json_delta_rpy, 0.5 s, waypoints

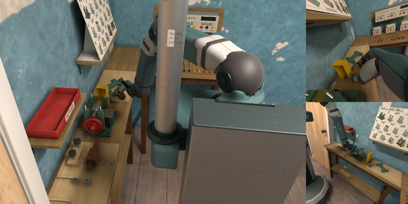R 590 461 131, 12 80 -59, 99 -16 -1, 14, tips 15 26 124, 15 65 125, 6 45 63. Base. Camera -538 160 890, 81 7 -58, 11 -99 2

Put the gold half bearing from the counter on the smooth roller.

{"arm": {"position": {"x": -62.9, "y": 23.3, "z": 70.0}, "rotation": {"roll": 0.7, "pitch": 0.6, "yaw": 4.3}, "grip": 0.01, "thumb": {"thumb_x": 7.0, "thumb_y": 42.8, "thumb_z": -20.9}, "index": {"index_x": 8.7, "index_y": -40.5, "index_z": -22.0}, "middle": {"middle_x": -0.1, "middle_y": -1.2, "middle_z": 1.0}}, "base": {"forward": -0.1, "left": 0.0, "turn_left": 0.0}}
